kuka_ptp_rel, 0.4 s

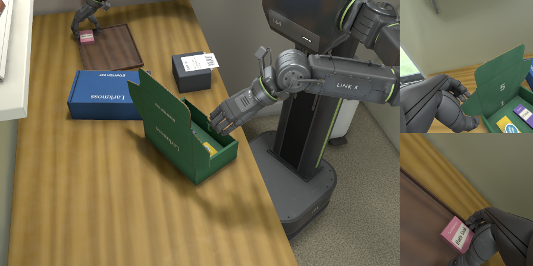R joints 89 79 -119 57 107 -33 -1, 470 -669 28, -6 3 -100, 91 -42 -7, 68, tips 13 0 105, 17 81 105, 4 79 105, -11 79 102, -23 77 91. L joints 106 56 -96 104 91 -52 51, 558 151 266, -6 -42 -91, -99 14 0, 36, tips 12 -15 104, 18 -64 105, 4 -64 105, -10 -64 102, -23 -66 92. Torso joints 709. Base. Camera 1058 618 958, -45 -50 -74, -75 66 1

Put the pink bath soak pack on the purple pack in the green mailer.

R: PTP_REL {A1 1.90, A2 3.67, A3 -0.28, A4 5.68, A5 -5.90, A6 -0.06, A7 4.49}
R: GRIP(66.2)
R: SET_index({index_x -0.1, index_y -1.0, index_z -0.3})
L: PTP_REL {A1 -0.01, A2 0.06, A3 0.01, A4 0.03, A5 0.03, A6 0.01, A7 -0.04}
L: GRIP(36.0)
